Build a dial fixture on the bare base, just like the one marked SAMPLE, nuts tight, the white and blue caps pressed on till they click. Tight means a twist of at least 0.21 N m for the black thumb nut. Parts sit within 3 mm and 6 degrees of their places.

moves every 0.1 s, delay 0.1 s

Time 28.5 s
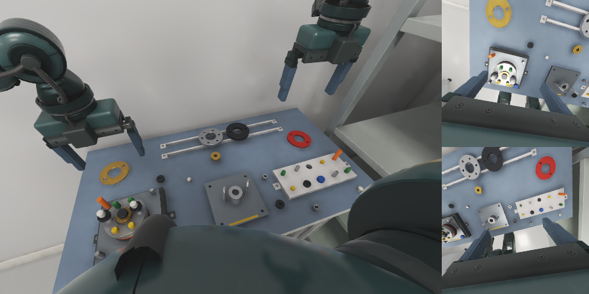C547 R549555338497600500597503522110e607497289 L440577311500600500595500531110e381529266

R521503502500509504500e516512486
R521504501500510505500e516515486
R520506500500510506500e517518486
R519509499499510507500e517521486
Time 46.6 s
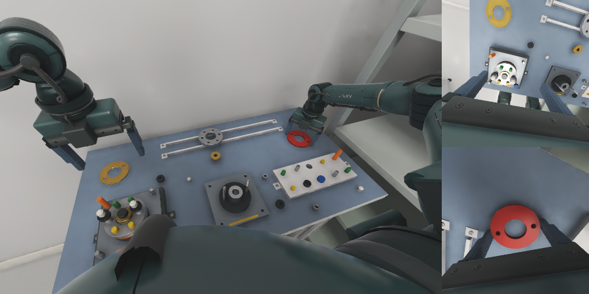C547 R583634381500600499579499438096e599545316 L440577311500600500595500531110e381529266

R501502500500500500490
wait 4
R498490498500499500500
R494478494500497500500
R482473484500493500500
R471477472500489500500
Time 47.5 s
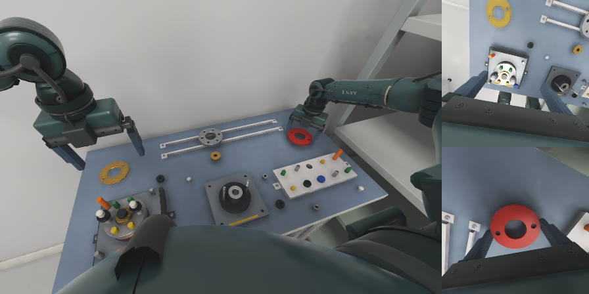C547 R581628379500600499580499441096e601543314 L440577311500600500595500531110e381528266

R465482466500486500500e514486488 Le500499500
R464484465499486500500
R463486465499486500500
R462486465499486501500
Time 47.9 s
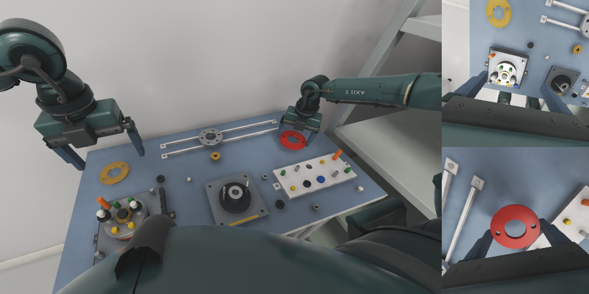C547 R567621366501600499590499457096e607538309 L440577311500600500595500531110e381528266

R462486465499485501500
R462485465500485500500
R463486465500486500500
R463485465500486500500e492492507
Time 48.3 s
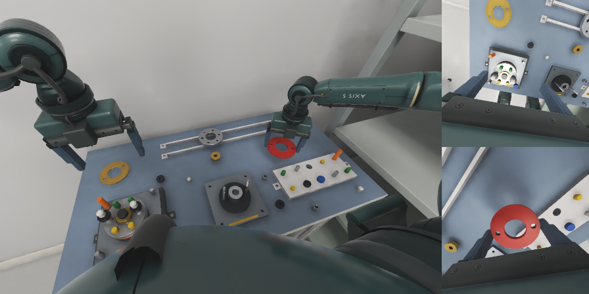C547 R551615351501600500597499477096e608536308 L440577311500600500595500531110e381529266

R463485465499485500500
R463486465499485500500
R462486464499486501500
R463486465500486501500
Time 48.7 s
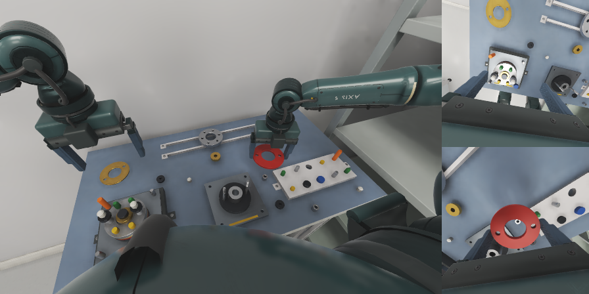C547 R536609336501600499600499498096e604534312 L440577311500600500595500531110e381529266

R463486465500485500500e474489518
R463486465499485500500
R464488466499486500500
R467492468499488500500
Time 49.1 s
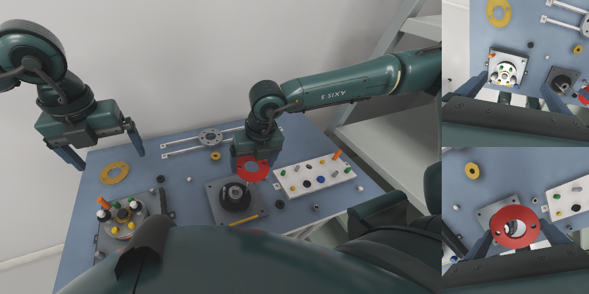C547 R520603322501600499598499519096e594530319 L440577311500600500595500531110e381529266

R476503477500491500500
R486512487500494501500
R494514494
R498510498
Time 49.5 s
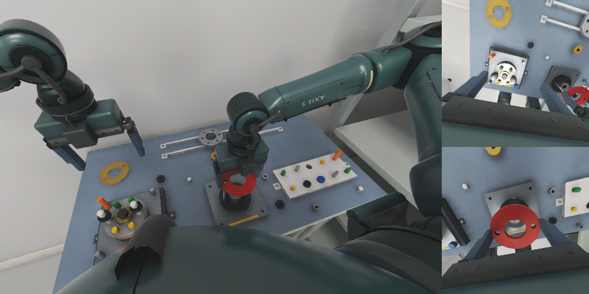C547 R511605314501600499595499531096e583529325 L440577311500600500595500531110e381529266

hold
R500502500
hold
hold
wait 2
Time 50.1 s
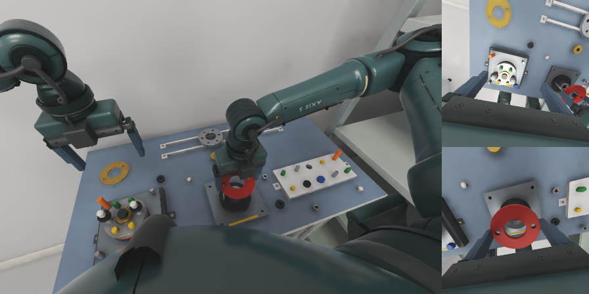C547 R511607313500600499595500531096e582531326 L440577311500600500595500531110e381529266

hold
R500503500
R500506500
R500509500e496502501
R500510500e496503501
R500514500e498504502
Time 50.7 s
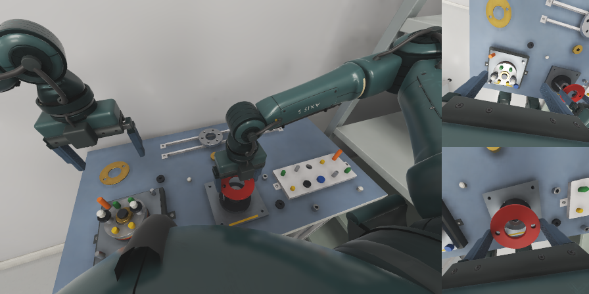C547 R511609313501600499595500531096e582532326 L440577311500600500595500531110e381529266

R500519499
R500522500
R500522500
R500518500
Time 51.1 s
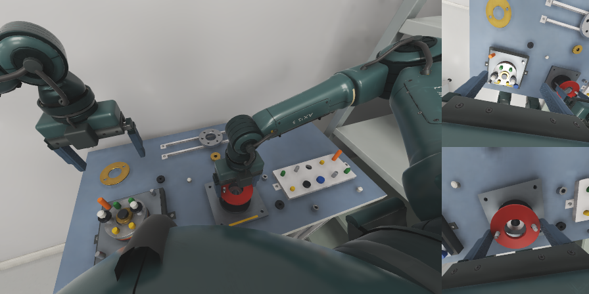C547 R511617313501600499595500531096e580535327 L440578311500600500595500531110e381529266

R500514500
R500514499
R500515499
R500513499
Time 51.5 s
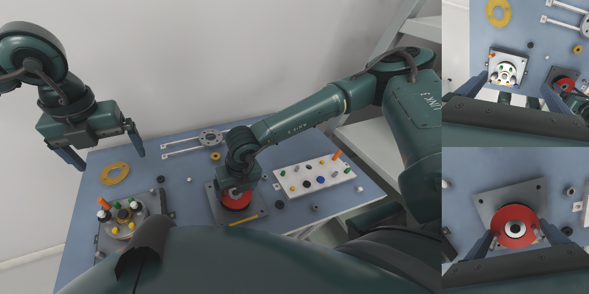C547 R511624313500600499595500531096e579539327 L440577311500600500595500531110e381529266

R500509499
hold
R500502499
hold
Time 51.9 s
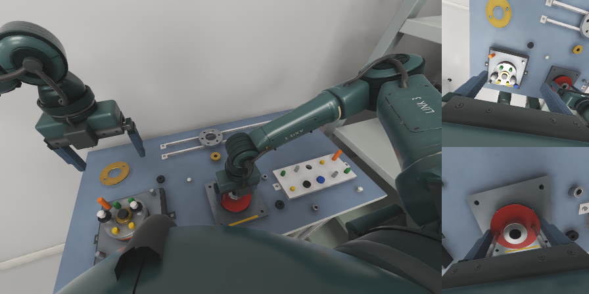C547 R511628313501600500595500531096e578542328 L440577311500600500595500531110e381529266

hold
R500501499499500500514
R500501499499500500508
hold
hold
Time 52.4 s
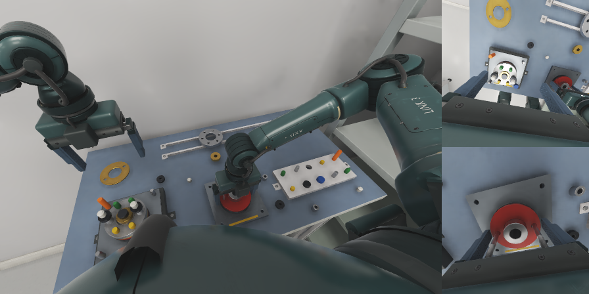C547 R511628313501600499595500531104e578542328 L440577311500600500595500531110e381529266

hold
hold
R500487501 L491509507500496500500
R500472501 L481519515500492500500
R500459500 L472527522500488500500
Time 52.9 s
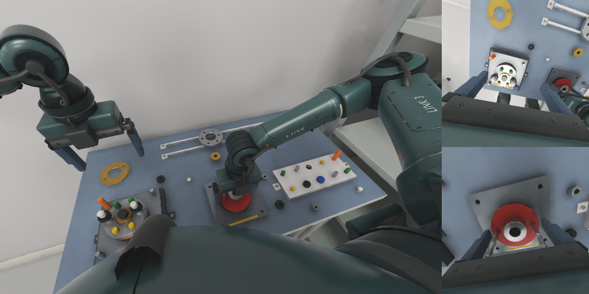C547 R511625313500600499595500531104e578541327 L438580313500600500594500535110e381529265

R502452500 L468531526500486500500
R508450503e517472490 L466533527500485500500
R517453506e525475485 L465533527500485500500
R530463510e536486478 L465533527500484500500
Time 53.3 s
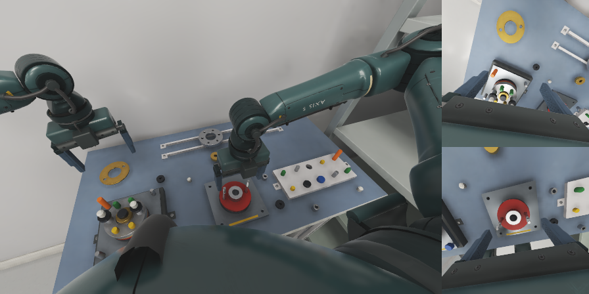C547 R513604314500600499595500531104e584530325 L425592323500600499585500552110e379535264

R541475514e545495471 L466533528501484500500
R547488516 L468536527501486501500
R550495516 L469538526500487501500
R551499516 L474542521500489500500
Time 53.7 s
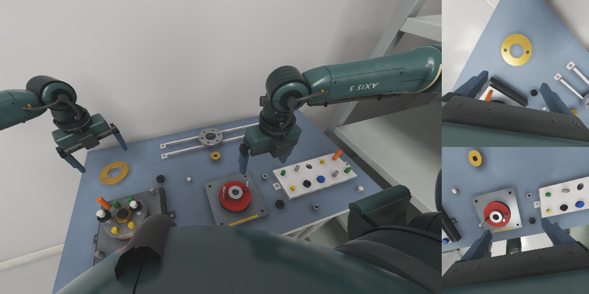C547 R530595320500600499595500531104e601527313 L411607335500600499572500569110e381542266

R551499517 L481544516501491500500
R549499517 L489539510501494501500
R546499516 L495530505
R537500512 L499520502
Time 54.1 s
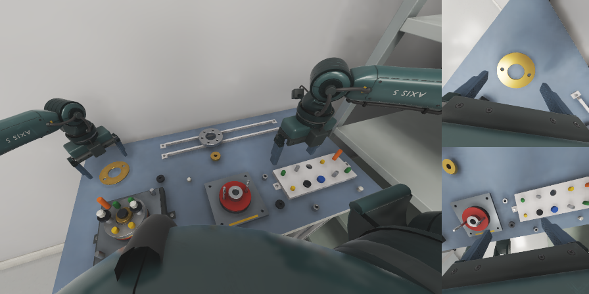C547 R551595326500600498595501531104e617534296 L403623341500600499563501577110e385550270

R527500509 L500513501
R517500506 L500506501
R511500504
R506500502 L500500500
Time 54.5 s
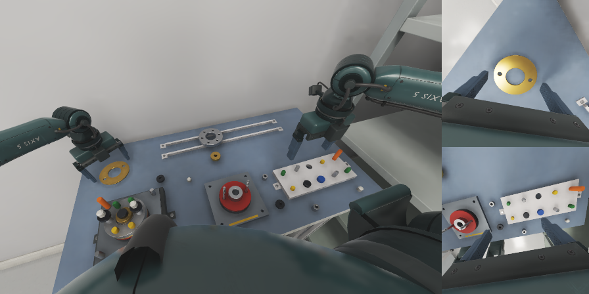C547 R561595329500600498595501531104e622537287 L403628341499600500564501577110e386553271

hold
hold
hold
L500509500
L500517500
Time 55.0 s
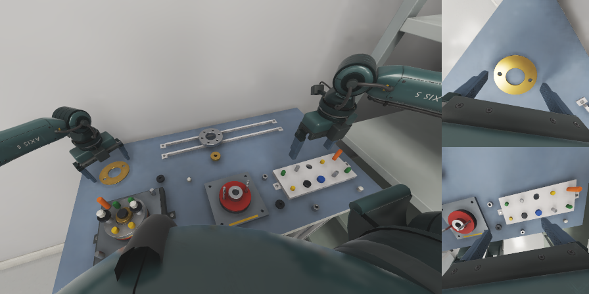C547 R562594330500600498595500531104e623538286 L403628341499600500564501577110e386553271

L500517500
L500510500
L500504500
hold
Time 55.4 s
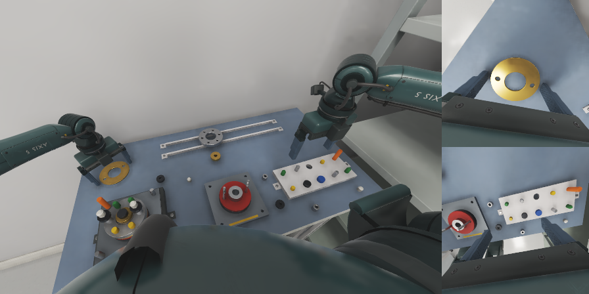C547 R562595330500600498595500531104e623538286 L403634341499600500564501577110e388556271

hold
L500502500500500499460
L500501500500500499460
L500502500500500500460
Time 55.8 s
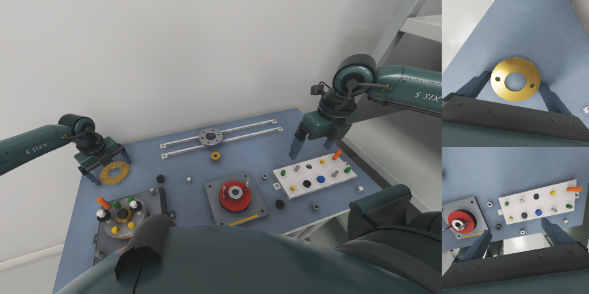C547 R562595330500600499595500531104e623538286 L403634341500600500563500577102e387556272

L501502500500500500490
L501502500500500500490
L501502500500500500490
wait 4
L501488500
L501472500
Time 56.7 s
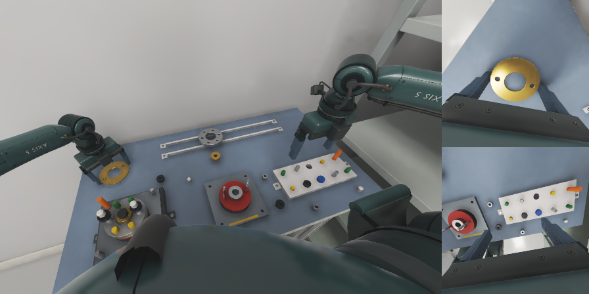C547 R562594330500600499595500531104e623538286 L403634341500600500563500577099e387556272

L504455500e492476498
L511449497500502500500e492473497
R500500500 L524454494500504500500
L537463491500506500500
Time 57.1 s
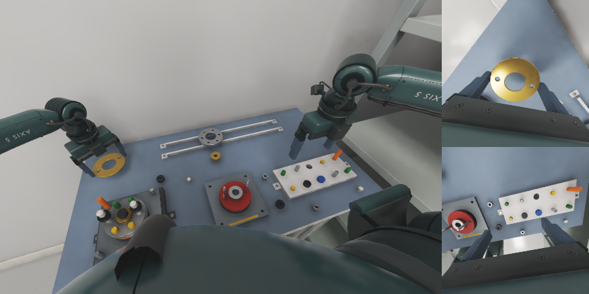C547 R562594330500600498595500531104e623538286 L405618340500600500564500577099e384548270

L548477489500507500500
L552488488499508500500
L555495487499509499500
L555496487500509499500
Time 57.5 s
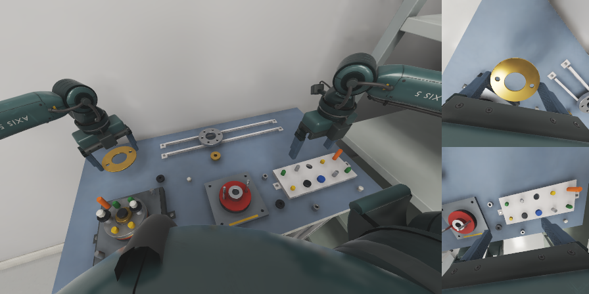C547 R562594330500600499595500531104e623538286 L423608336499600500571500570099e386543272

L554497487500508500500
L554496487500508500500
L554496488500508500500
L554496488500508500500
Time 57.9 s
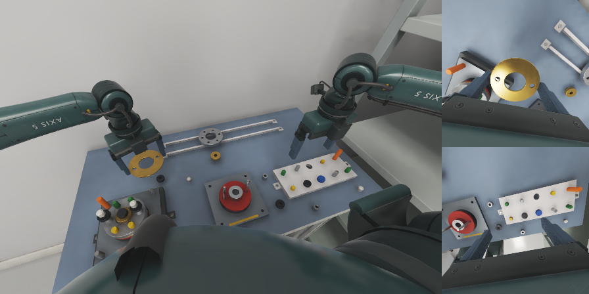C547 R562594330500600499595500531104e623538286 L446606330499600500579500561099e393543279

L555496487500509499500
L555496487500509499500
L555497487500509500500
L555497487500508500500
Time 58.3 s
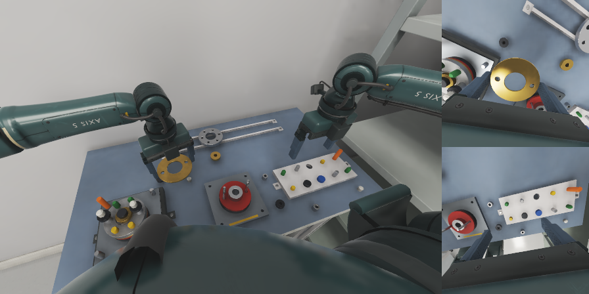C547 R562594330500600498595500531104e623538286 L469605325500600500586500551099e405543287

L555496487500508499500
L554496487500508499500
L553496487500508500500
L550497488500508500500
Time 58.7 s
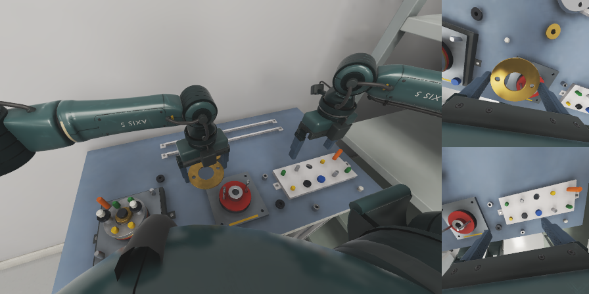C547 R562594330500600499595500531104e623538286 L491604320500600500592500540099e421543294

L539500491500507500500
L527504493500505499500
L514508496
L506508499
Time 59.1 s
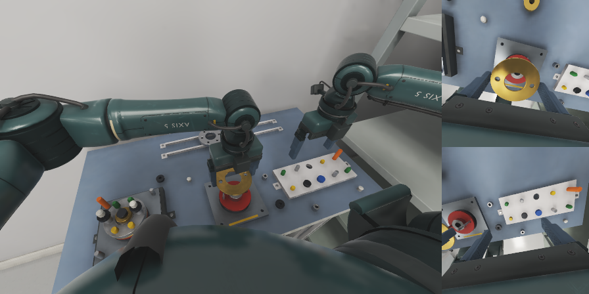C547 R562594330500600499595500531104e622538286 L508604315500600500595500531099e436544297

L502505500500500500500
hold
hold
hold
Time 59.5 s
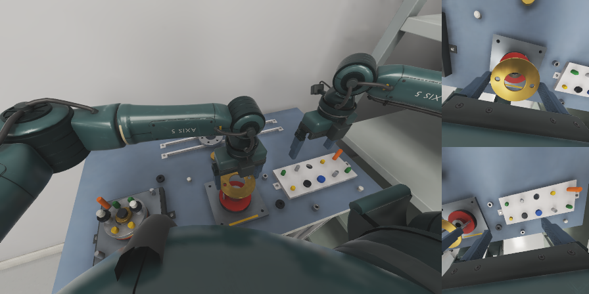C547 R562594330500600499595500531104e623538286 L510607315500600500595500530099e438545297

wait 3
L500502500
L500506500
L500509500
L500510500
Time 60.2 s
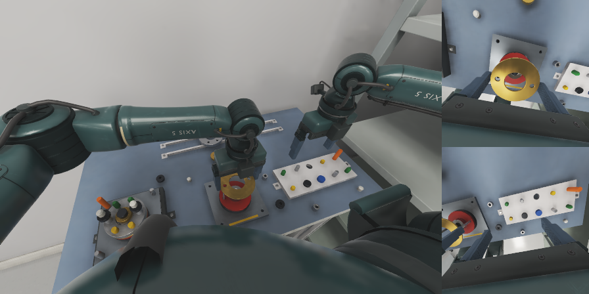C547 R562594330500600499595500531104e623538286 L510608315500600500595500530099e438546297

L500514499
L500519499
L500522500
L500521500
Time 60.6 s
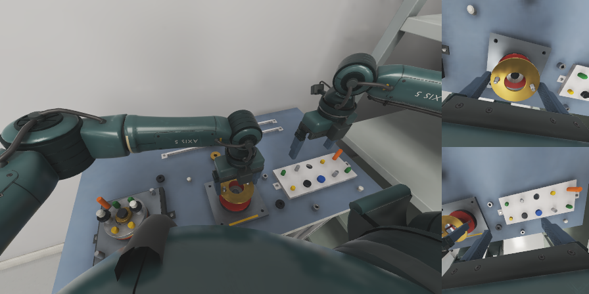C547 R562594330500600499595500531104e623538286 L510615315500600500595500530099e438549296

L500517500
L500513500
L500510500
L500509500
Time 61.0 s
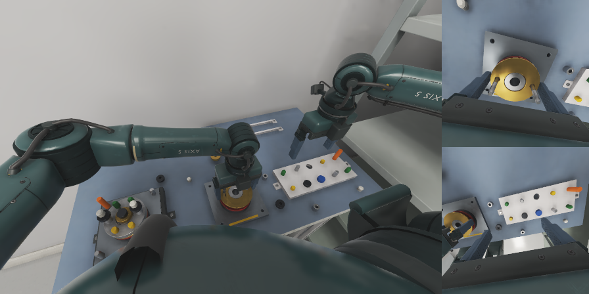C547 R562594330500600499595500531104e623538286 L510622315500600500595500530099e439553296

L500508500
L500506500
hold
hold
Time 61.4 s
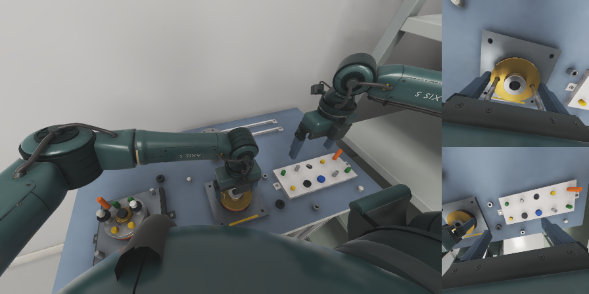C547 R562594330500600499595500531104e623538286 L510625315500600500595500530099e439554296

hold
L500501500500500500514
L500501500500500500508
hold
hold
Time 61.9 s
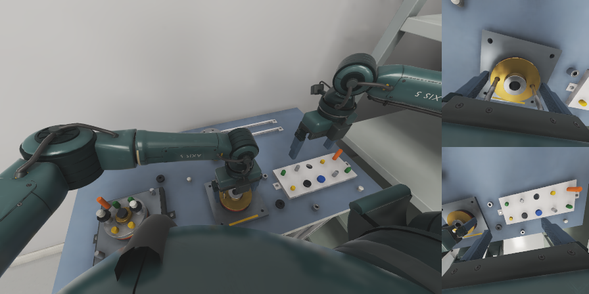C547 R562594330500600499595500531104e623538286 L510625315500600500595501530107e440555296

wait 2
L500487500
R498501501501500500505 L499473500
R488505508 L498460500
R476509517500500500500e483487530 L496454499
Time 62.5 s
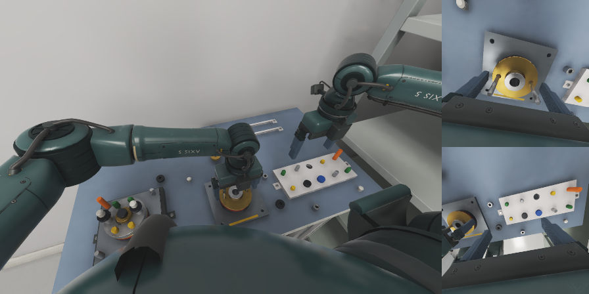C547 R562594330500600499595500531108e622538286 L510620315500600500595500530107e439552296

R466513524e473482542 L488453496
R460515528e468485545 L478456493
R458516528e463492544 L467466489
R457516528e460494541 L459476487
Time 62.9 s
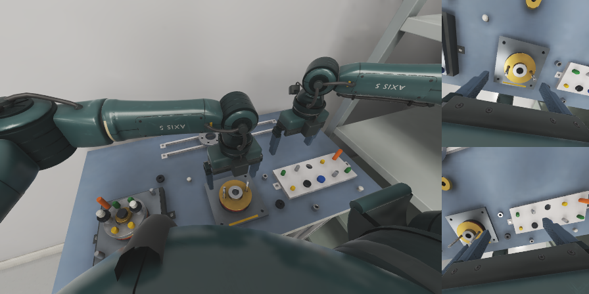C547 R549600339501600499595500531109e613532302 L505601313500600500595500530107e432542296

R457516529 L453485485
R457515529 L451490484
R457516530 L451493483
R457516529 L452493484
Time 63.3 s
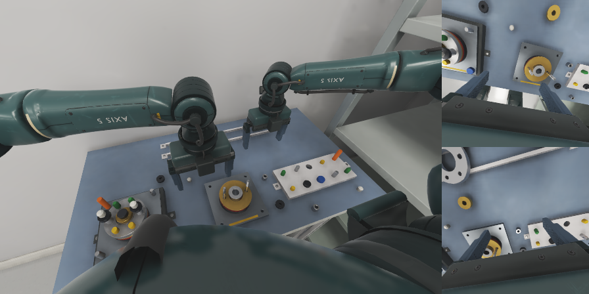C547 R532607351501600499595500531109e595531318 L487594307500600500595500530107e413538291

R457517529 L452493484
R457516529 L455494485
R457516530 L465495488
R458516529 L475496492
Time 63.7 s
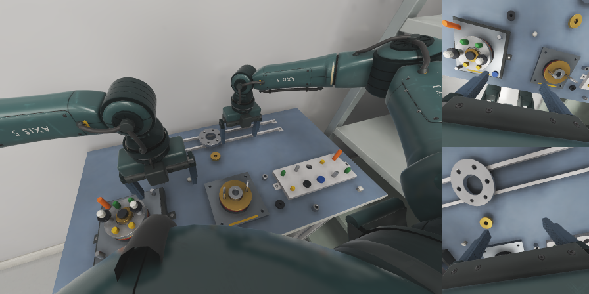C547 R514614363501600499595500531109e576535328 L467591301500600500595500530107e395537281

R459516528 L484498495
R462515527 L490499497
R468512522 L495500498
R478509516
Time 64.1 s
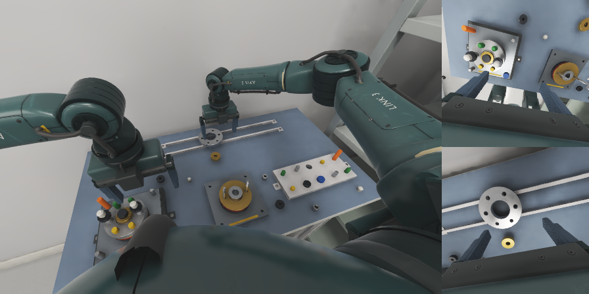C547 R497620375501600499595500531109e554543332 L459590298500600500595500530107e388536275

R486506510
R491504506
hold
hold
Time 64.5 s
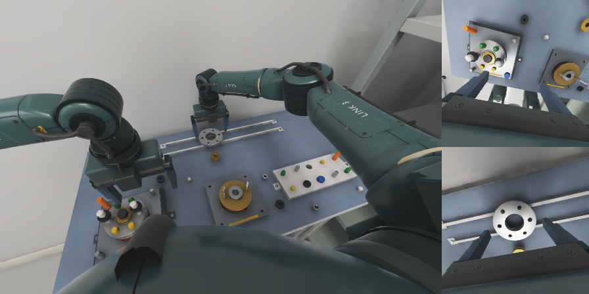C547 R490623380500600499595500531109e542547331 L459590298500600499595500530107e388536274

R501500501
hold
hold
hold
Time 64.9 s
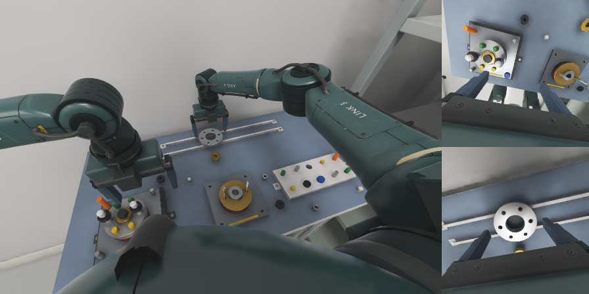C547 R490623381500600499595500531109e542547331 L459590298500600499595500530107e388536274

R500509500
R500518500
R500520500
R500515501
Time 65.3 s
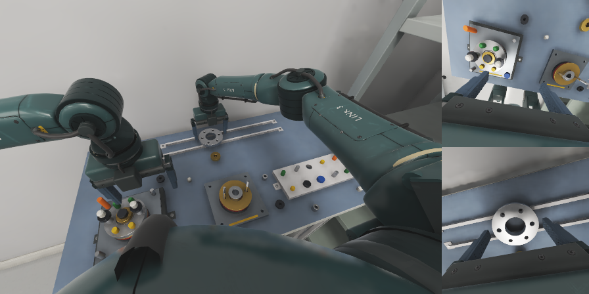C547 R490628380500600499595500531109e541549331 L459590298500600499595500530107e388536274

R500508500
hold
R500500500
R500500500500500500460
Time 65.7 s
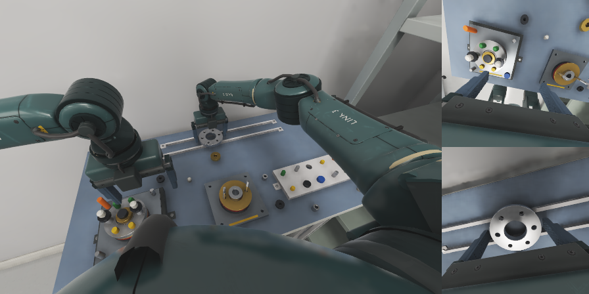C547 R490631381500600499595500531109e539552330 L459590298500600499595500530107e388536274

R500500500500500500460
R500500500500500500460
R500500500500500500490
R500500500500500500490
R500500500500500500490
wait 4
R501487498
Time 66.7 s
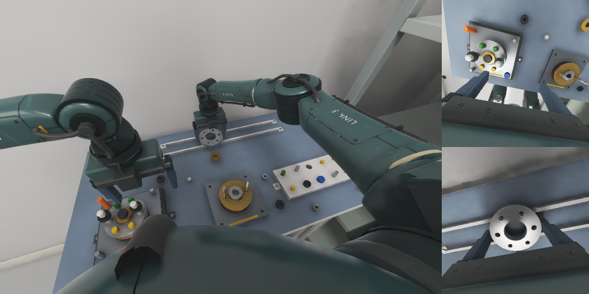C547 R490631381500600499595500531099e539552330 L459590298500600499595500530107e388536274

R502473495
R505461484e527468507
R509459469 L500499499501500500500e499496499
R514468457
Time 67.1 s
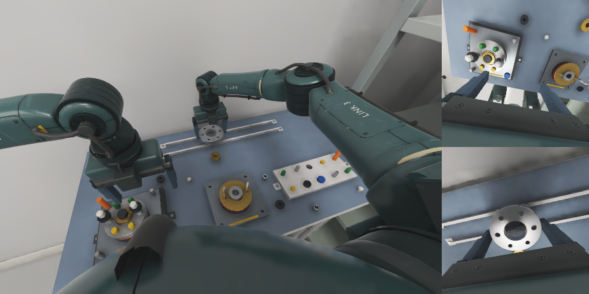C547 R491622377500600499595500531099e546545331 L459589298500600499595500530107e388536274

R516478452
R517487449
R516486449
R517486447
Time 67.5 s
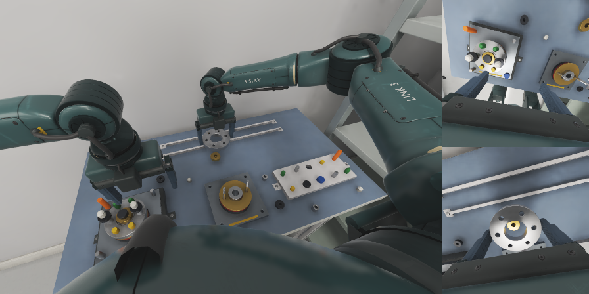C547 R497613358500600500595500531099e563534331 L459590298500600500595500530107e388536274

R517487447
R516487448
R516487448
R516487449e518490492
